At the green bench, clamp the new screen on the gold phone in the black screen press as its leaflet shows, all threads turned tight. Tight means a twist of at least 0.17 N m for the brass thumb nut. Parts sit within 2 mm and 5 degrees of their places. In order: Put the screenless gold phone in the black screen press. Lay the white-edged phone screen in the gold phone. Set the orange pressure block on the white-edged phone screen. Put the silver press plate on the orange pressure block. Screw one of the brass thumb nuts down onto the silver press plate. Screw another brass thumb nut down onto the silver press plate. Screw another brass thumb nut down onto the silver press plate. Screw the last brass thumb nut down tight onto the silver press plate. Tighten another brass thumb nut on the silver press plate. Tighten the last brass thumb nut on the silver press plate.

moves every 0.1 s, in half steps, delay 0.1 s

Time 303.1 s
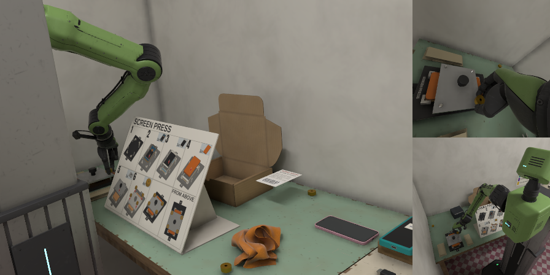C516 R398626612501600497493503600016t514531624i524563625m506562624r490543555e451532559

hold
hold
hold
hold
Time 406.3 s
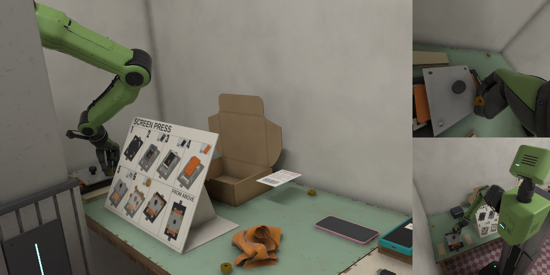C516 R398627612501600494515506599024t515528624i524565625m507568626r490543556e444535559

R500500500495380502500t500501500m499498500r500497510
R500504500501380508500t501507498i499498499m499497499
R501502497504414509500t502518495i499493498m499492497r500499505
R500498500500500500500t503528490i499489497m500488495r500501498
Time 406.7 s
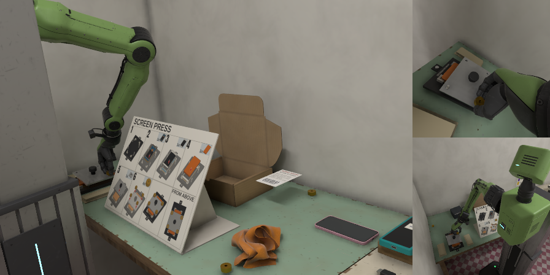C516 R398627612504600494438507578021t516528624i523564624m506565624r490540564e447519570

R498496501497576493500t502531488i498487496m500488495r500500497
R498496501499612494500t501528489r500500497
R500496500505618498500t503526490i498490497m499490496r500500497
R502498499511618500500t504523492i499491498m499491497
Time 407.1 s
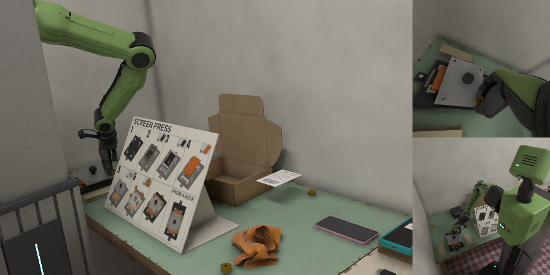C516 R398627612503600491484509598017t514531624i523562624m506563624r490540561e447523567

R502500499511618500500t504520493i499493498m500493497r500501497
R500500500512618497500t503516495i499495498m500494498
R497500499510618493500t503512496i499496498m500496498r500501498
R497498499511616491500t503510497i499496499m500496499r500501498
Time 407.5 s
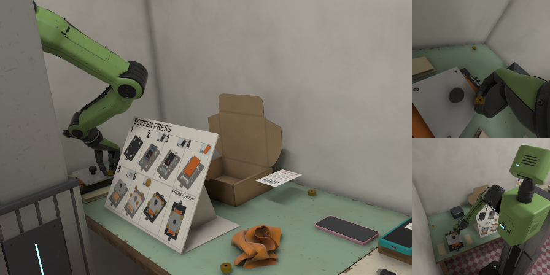C516 R398627612499600499563501577017t515532624i524563625m506564625r490541557e439542556

R497496499510598489500m500495498
R497496499507556492500t503512497i498492498m500492497r500501499
R500496500503520497500t504513496i498491497m499491496
Rt504511497
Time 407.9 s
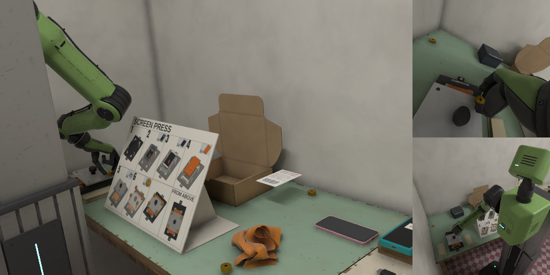C516 R397627612505600504595494531017t515533623i524565625m506565625r490543556e424557555

Rt503510497i499492497
Rt502507498i499493498m500494498
Rm501495498
Rt502508498
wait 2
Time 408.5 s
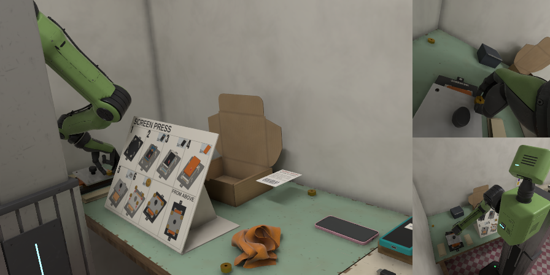C516 R398627612505600504595494531018t516532624i524564625m506564625r490543556e424557556

Rt501505499i499496499m500497499
Rt500501500i500499500m500499500
Rt500499500i500501500m500501500
Rt500498500i500503500m500502500
Rt500497500i500503500m500503500
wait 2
Rt500498500r500499503
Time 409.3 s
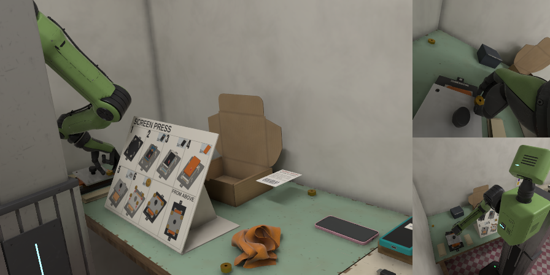C516 R397627612505600505595493532025t516528624i524568625m506568625r490543556e424557556

Rt500497500i500501500r500498506
Rm500501500r500497507
R502498499500498500500t499498500r500499506
R502492499500496500500r500500504
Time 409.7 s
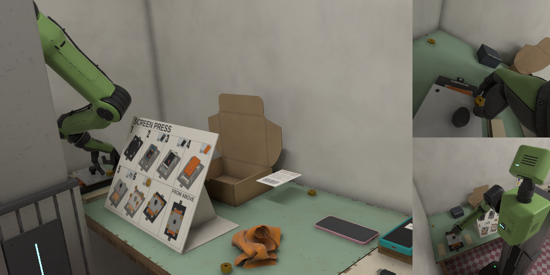C516 R397627612505600504595493532028t516526624i524569625m506569625r490540561e424557556

R499484498499494498500r500500503
R497476499501496497500
R497472499503498497500
R500468500503498497500
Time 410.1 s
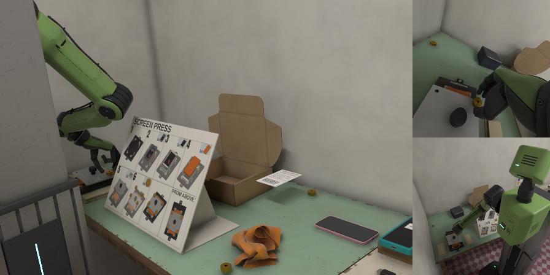C516 R398624612506600505594492534030t515525624i524569625m506569625r490540566e425556556

R500472500503498497500
R500484500
hold
hold
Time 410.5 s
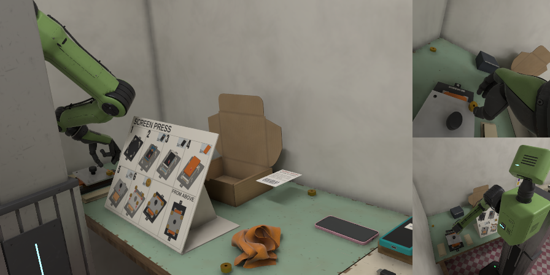C516 R398619612508599507593490535030t515525624i524569625m506569625r490540566e427554557

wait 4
R499502498
hold
hold
hold
R500510500498500501500t500501500i499499500m500499500
